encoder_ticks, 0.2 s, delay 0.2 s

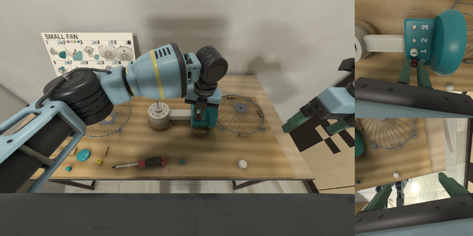R joints 127 79 -81 130 -79 101 -126, 374 -351 225, 1 0 -100, -2 -100 0, 110. L joints 112 -3 -84 74 81 -94 -116, 501 -83 118, -1 0 -100, -22 -98 0, 15. Torso joints 363. Base. Head 0 55. Camera 202 0 514, 58 0 -82, 0 -100 0
3489,2942,1128,3527,1146,3192,614,110,3323,2019,1093,2893,2966,977,724,15,363,0,0,2048,2049,2670

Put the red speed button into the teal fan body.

3489,2942,1128,3527,1146,3192,614,110,3318,2019,1090,2893,2962,981,723,0,363,0,0,2048,2049,2670
